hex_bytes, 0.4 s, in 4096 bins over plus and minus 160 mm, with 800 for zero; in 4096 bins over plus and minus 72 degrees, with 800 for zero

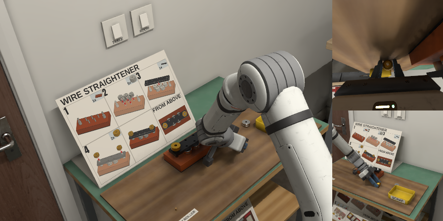R 161 799 922, 46 71 54, -76 0 66, 29. Camera 825, -6 57 82, 100 10 0

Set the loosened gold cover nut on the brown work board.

7ED8017EE8008008009A3
